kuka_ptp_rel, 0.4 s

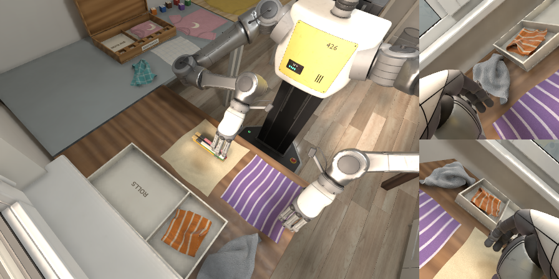R joints 52 36 -58 135 31 -106 80, 537 -59 128, 0 0 -100, 100 10 0, 65, tips 12 11 134, 25 90 135, 7 93 135, -11 93 131. L joints 96 73 -120 131 33 -48 100, 591 236 118, 0 0 -100, -100 10 0, 65, tips 12 -11 134, 25 -91 135, 7 -91 135, -11 -92 131. Torso joints 679. Base. Camera 921 121 774, -46 -32 -83, -64 77 6

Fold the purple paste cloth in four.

R: PTP_REL {A1 0.88, A2 -6.75, A3 -4.88, A4 -5.72, A5 -4.97, A6 -0.92, A7 3.14}
R: GRIP(66.1)
R: SET_middle({middle_x -0.5, middle_y -1.1, middle_z 0.0})
L: PTP_REL {A1 -4.21, A2 -0.70, A3 0.19, A4 1.86, A5 -5.72, A6 -4.18, A7 5.27}
L: GRIP(65.1)
